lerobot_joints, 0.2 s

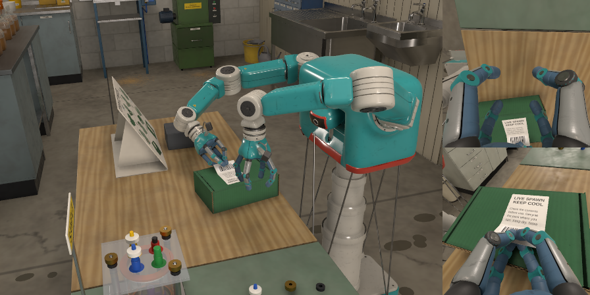R joints 84 31 -84 59 -27 70 -128, 494 1 99, -41 74 -54, 71 -11 -70, 0, tips 0 -6 124, 6 0 123, 0 6 124, -7 0 123. L joints 116 64 -109 97 -66 76 91, 488 272 178, 1 6 -100, 72 69 5, 63, tips 0 38 123, 38 0 123, 0 -38 123, -39 0 124. Torso joints 375. Base. Camera 875 1257 777, -26 -87 -43, -95 30 -3
{"right_j1.pos": 84.0, "right_j2.pos": 31.2, "right_j3.pos": -84.0, "right_j4.pos": 59.3, "right_j5.pos": -27.2, "right_j6.pos": 70.3, "right_j7.pos": -127.8, "right_grip.pos": 0, "right_thumb_x.pos": 0.0, "right_thumb_y.pos": -6.4, "right_thumb_z.pos": 123.6, "right_index_x.pos": 6.4, "right_index_y.pos": 0.0, "right_index_z.pos": 122.6, "right_middle_x.pos": 0.0, "right_middle_y.pos": 6.4, "right_middle_z.pos": 123.6, "right_ring_x.pos": -7.1, "right_ring_y.pos": 0.0, "right_ring_z.pos": 123.1, "left_j1.pos": 115.8, "left_j2.pos": 64.0, "left_j3.pos": -108.7, "left_j4.pos": 97.4, "left_j5.pos": -65.8, "left_j6.pos": 75.7, "left_j7.pos": 90.9, "left_grip.pos": 50, "left_thumb_x.pos": 0.0, "left_thumb_y.pos": 38.2, "left_thumb_z.pos": 123.4, "left_index_x.pos": 37.8, "left_index_y.pos": 0.0, "left_index_z.pos": 123.3, "left_middle_x.pos": 0.0, "left_middle_y.pos": -38.1, "left_middle_z.pos": 123.4, "left_ring_x.pos": -38.7, "left_ring_y.pos": 0.0, "left_ring_z.pos": 123.5, "t1.pos": 375.4, "forward.pos": 0.0, "left.pos": 0.0, "turn_left.pos": 0.0}

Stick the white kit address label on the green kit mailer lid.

{"right_j1.pos": 87.5, "right_j2.pos": 33.2, "right_j3.pos": -86.9, "right_j4.pos": 65.1, "right_j5.pos": -30.7, "right_j6.pos": 64.6, "right_j7.pos": -122.1, "right_grip.pos": 0, "right_thumb_x.pos": 0.0, "right_thumb_y.pos": -7.9, "right_thumb_z.pos": 123.6, "right_index_x.pos": 8.0, "right_index_y.pos": 0.0, "right_index_z.pos": 122.6, "right_middle_x.pos": 0.0, "right_middle_y.pos": 7.9, "right_middle_z.pos": 123.6, "right_ring_x.pos": -8.6, "right_ring_y.pos": 0.0, "right_ring_z.pos": 123.1, "left_j1.pos": 115.8, "left_j2.pos": 64.0, "left_j3.pos": -108.7, "left_j4.pos": 97.4, "left_j5.pos": -65.8, "left_j6.pos": 75.7, "left_j7.pos": 90.9, "left_grip.pos": 50, "left_thumb_x.pos": 0.0, "left_thumb_y.pos": 37.5, "left_thumb_z.pos": 123.6, "left_index_x.pos": 37.7, "left_index_y.pos": 0.0, "left_index_z.pos": 123.3, "left_middle_x.pos": 0.0, "left_middle_y.pos": -37.7, "left_middle_z.pos": 123.3, "left_ring_x.pos": -39.1, "left_ring_y.pos": 0.0, "left_ring_z.pos": 123.5, "t1.pos": 375.4, "forward.pos": 0.0, "left.pos": 0.0, "turn_left.pos": 0.0}
